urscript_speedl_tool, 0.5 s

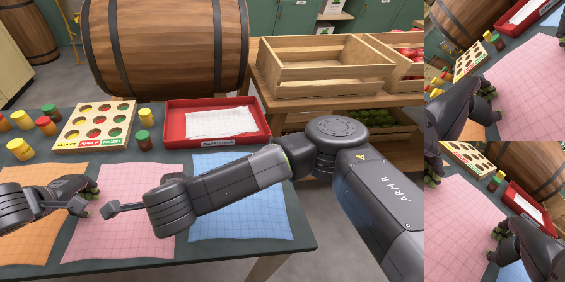R -97 503 253, -3 100 1, -12 -1 99, 29, tips 15 25 124, 21 69 125, 4 69 125, -13 70 122, -27 72 109. L -311 503 250, 2 100 1, 4 1 -100, 31, tips 15 -24 124, 21 -69 125, 4 -69 125, -13 -70 122, -28 -71 109. Base. Head -3 42. Camera 518, 0 73 69, 100 -1 0

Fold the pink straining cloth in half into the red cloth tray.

speedl(in_tool([0.000, 0.000, 0.000, 0.00, 0.00, 0.00]), a=5) # right
rq_move(244) # right
set_thumb([0.004, 0.039, -0.011]) # right
set_index([0.000, -0.023, -0.006]) # right
set_middle([0.000, -0.012, -0.002]) # right
set_ring([0.000, -0.013, 0.000]) # right
set_little([0.000, -0.012, 0.000]) # right
speedl(in_tool([0.000, 0.000, 0.000, 0.00, 0.00, 0.00]), a=5) # left
rq_move(221) # left
set_thumb([0.002, -0.024, -0.007]) # left
set_index([0.000, 0.018, -0.002]) # left
set_middle([0.000, 0.010, -0.003]) # left
set_ring([0.000, 0.013, 0.000]) # left
set_little([0.000, 0.015, 0.000]) # left
set_base([0.000, 0.000, 0.000])
set_head([0.00, 0.00])
